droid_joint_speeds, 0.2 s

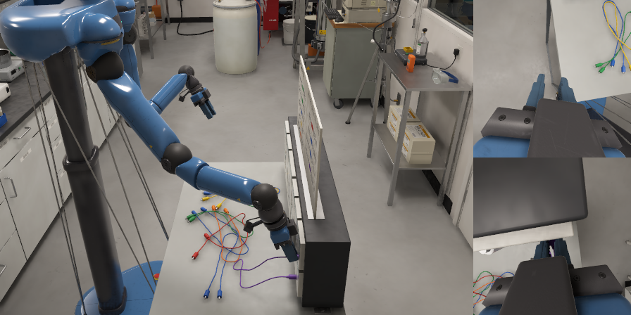R joints 41 42 51 12 -74 -35, 604 -609 180, 37 -4 -93, -13 -99 0, 14. L joints 39 -5 125 28 -104 -53, 410 354 223, 45 -21 -86, -43 -90 0, 28. Torso joints 831. Base. Camera 368 -1627 1094, 7 87 -49, 100 -9 -3

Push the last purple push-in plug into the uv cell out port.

[0.00, 0.00, 0.00, 0.00, 0.00, 0.00, 1.00, 0.00, 0.00, 0.00, 0.00, 0.00, 0.00, 0.70, 0.000, 0.000, 0.000, 0.00]
